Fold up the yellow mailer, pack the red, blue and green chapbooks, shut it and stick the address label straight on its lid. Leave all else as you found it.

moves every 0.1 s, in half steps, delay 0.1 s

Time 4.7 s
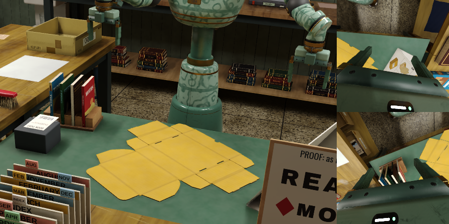C525 R445640711500600499591500459110e487603768 L631653652500600501591500459110e633598723

hold
R499500502
R491502505502498505500
R481504509506494511500
R469504515512492518500 L499498502
R457504523515488526500e500502504
R444502528520484535500e504504506
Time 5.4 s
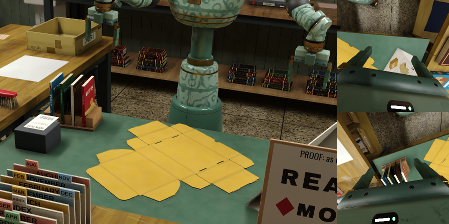C525 R441641713492600504592509463110e486604768 L631653652500600501591500459110e633598723

R432496531524480541500e501506507
R421486531529474548500e498506510
R416472529535468555500e497506512
R412454523539464561500e495508515
R414438513546460566500e495508515
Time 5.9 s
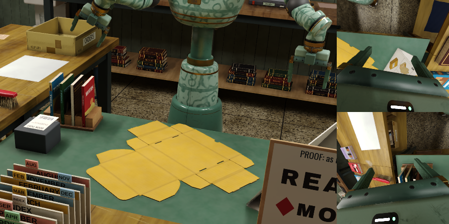C525 R420637721447582522583556494110e486605771 L631653652500600501591500459110e633598723

R421420496553454569500e495508515
R434406476560448572500e495510517
R454394451566444575500e493510521
R480390426573440578500e493510521
R515398400578438580500e492510523
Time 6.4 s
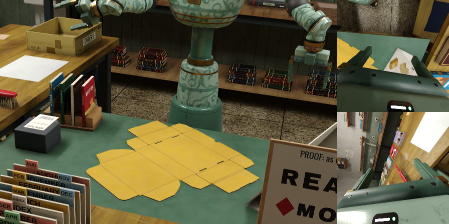C525 R403617717405526517531579553110e484607774 L631653652500600501591500459110e633598723

R550414376582436582500e490510522
R577434359583434580500e485508520
R595452352581436575500e477504514
R606462352576438570500e465498506
R607468359570442570500e455492498
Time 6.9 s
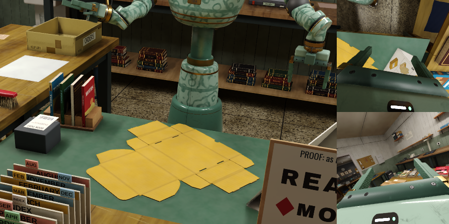C525 R417596684417466455449513585110e481609779 L631653652500600501591500459110e633598723

R607476374564444567500e448486490
R608490392562446568500
R607508414560448572500
R602530437559450574500
R592548459557454575500
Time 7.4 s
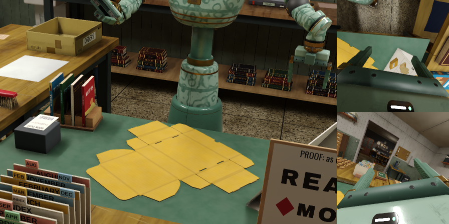C525 R445592652474474407436432537110e469605776 L631653652500600501591500459110e633598723

R579560480557454575500e445472491
R564570498555456574500
R550576515553458569500
R529582533554462567500
R507580544553468563500e446460494
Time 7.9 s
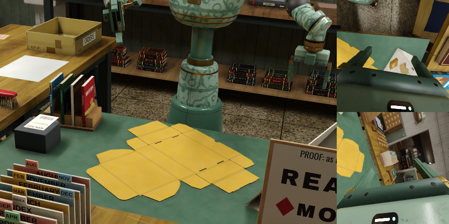C525 R465609648516522404494403477110e456598774 L631653652500600501591500459110e633598723

R483576554552474560500e446458494
R460570561551480559500e451462496
R445560566548484556500e460466498
R434548565543488552500e465466500
R429536563540492548500e470468500
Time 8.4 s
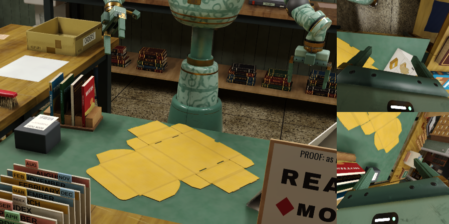C525 R459629662507570429550436442110e444589773 L631653652500600501591500459110e633598723

R425524561535496546500e471472501
R429514557530498541500e475476502
R435508550526498535500e480478502
R442502542524498530500e485482500
R452498534517500525500e487484499
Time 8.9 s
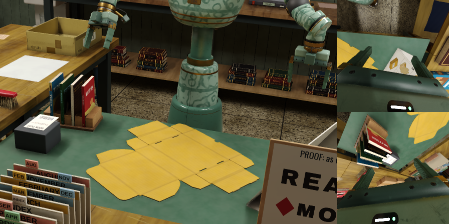C525 R440636677478585453570481431110e436582774 L631653652500600501591500459110e633598723

R465498526514500519500
R475496517510500513500
R486496511506502507500
hold
R500500500500500500500
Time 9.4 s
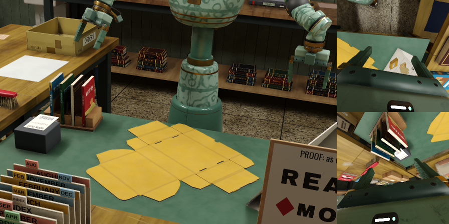C525 R431635684464586463572500430110e434579774 L631653652500600501591500459110e633598723

hold
R502500501
L496498500500500500494
L476494496497502503500
L449490491494504504490
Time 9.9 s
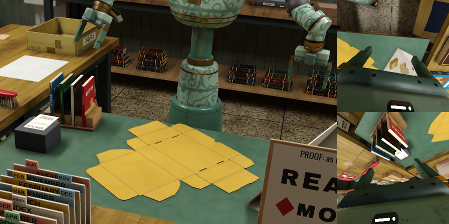C525 R431635684464586463572500430110e434580774 L631653652500600501591500459104e633598723

L422486488491506505500
L404482484489508506489
L394480482488510508500
L392480481487510510489
L392480481487510510500
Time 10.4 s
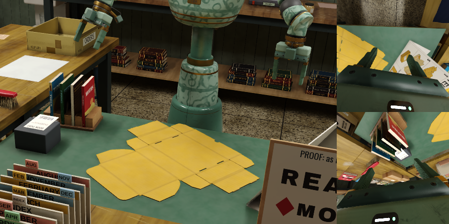C525 R431635684464586463572500430110e434580774 L610649648495600493589501454083e625601723

L394480482487510510489
L392480481487508510500
L392482483488508508488
L392480483488510508500
L394480482487510510489
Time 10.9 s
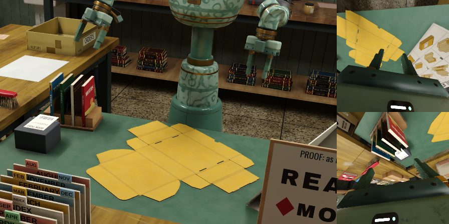C525 R431635684464586463572500430110e434580774 L581644643486597482584502446049e613603719

L392480481487510510500
L392480481487510510489
L392478481487510510500
L392478481487508510489
L392480483488508508500
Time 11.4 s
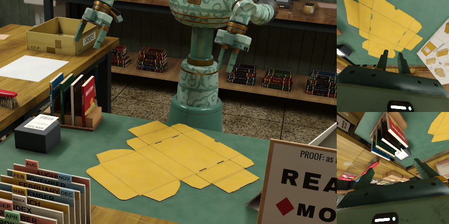C525 R431635684464586463572500430110e434580774 L549638637475593472578502438016e596600714

L393480484488510508492
L396480483487510510500
L404480484487508510495
L425484487490506507500
L449490491494504504500
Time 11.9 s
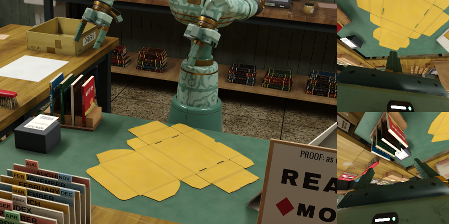C525 R431635684464586463572500430110e434580774 L523634633467588465573501432000e584594710

L476494496497502503500
L493498501
hold
L502500501
B500501500
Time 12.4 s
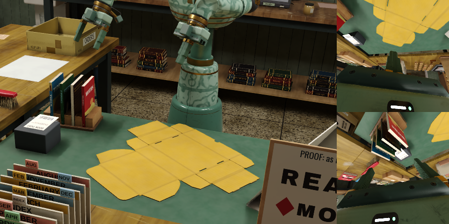C525 R431635684464586463572500430110e434580774 L516632632464586463572500430000e580592709

B502507499
B504517497
B507529494
B509539492
B511548491
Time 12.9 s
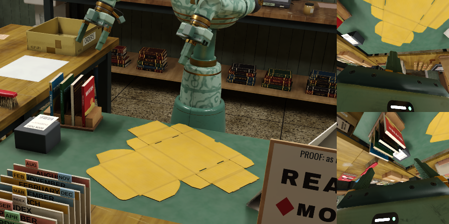C525 R435635681464586463571499430110e440580771 L520632628464586463571500430000e585592704

B513554490
B514559489
B515562488
B514562488
B514559489
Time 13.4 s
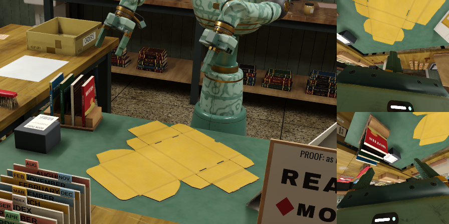C525 R455635667462586465568500427110e463580757 L538632611463586465568500427000e605592684

B513554490
B511547491
B509539492
B507530494
B504519497
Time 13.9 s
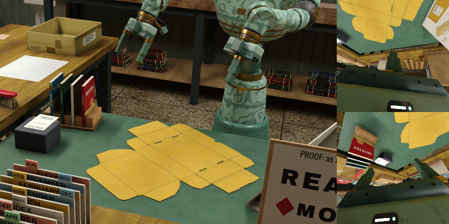C525 R474635652461586466565500424110e484580743 L554633593461586467566501425000e624592665

hold
L495496507498500499500
hold
hold
hold
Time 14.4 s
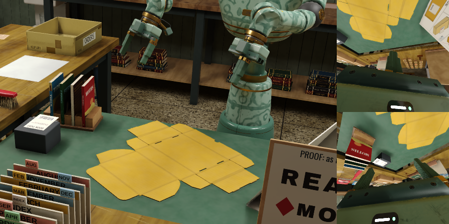C525 R476635651461586466565500424110e488580740 L556632591461586466565500424000e627592662

hold
hold
hold
hold
hold
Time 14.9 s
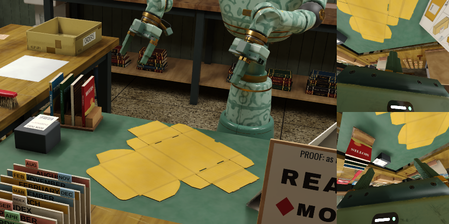C525 R477635650461586466565500424110e488580740 L557632591461586466565500424000e627592662

hold
R502504501e504512502 L502504501
R499514502e507526503 L499514502e499516502
R499524502e508538501 L499524502e497526501
R500532500e508548501 L500532500e497534501
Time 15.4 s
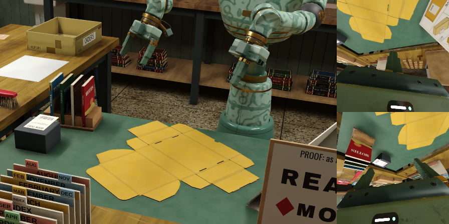C525 R477637650461586466565500424110e489582741 L557634591461586466565500424000e627594662

R502540501e510556502 L503540499e497542501
R502546501e510558502 L502548501e499546502
R500550500e511558500 L500550500e499546502
R500550500e509556500 L500550500e499546502
R502544501e506552501 L500542500e499544502
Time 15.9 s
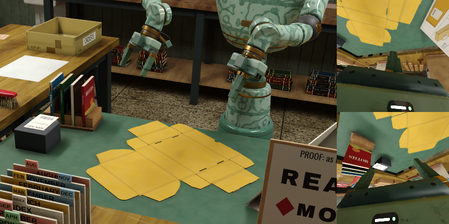C525 R477648650461586466565500424110e491597741 L557646591461586466565500424000e627605662

R500540500e504550500 L502540501e500544500
R499538502e504548502 L501538503e500544500
R499536502e502548501 L501536503e498544499
R502538501e504550500 L500540500e498544499
R502542501e504550500 L500544500e498544499
